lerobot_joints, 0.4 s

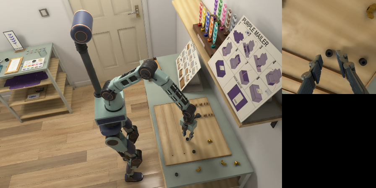R joints 22 47 -12 93 13 41 101, 493 -270 58, 0 0 -100, 63 -77 0, 36. Torso joints 426. Base. Camera 222 -1045 1399, 0 68 -73, 98 -14 -12
{"j1.pos": 22.0, "j2.pos": 47.0, "j3.pos": -11.6, "j4.pos": 93.4, "j5.pos": 13.1, "j6.pos": 40.9, "j7.pos": 100.9, "grip.pos": 26, "t1.pos": 425.6, "forward.pos": 0.0, "left.pos": 0.0, "turn_left.pos": 0.0}

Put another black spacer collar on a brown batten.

{"j1.pos": 23.1, "j2.pos": 50.0, "j3.pos": -9.7, "j4.pos": 93.7, "j5.pos": 12.4, "j6.pos": 36.7, "j7.pos": 101.5, "grip.pos": 26, "t1.pos": 426.1, "forward.pos": 0.0, "left.pos": 0.0, "turn_left.pos": 0.0}
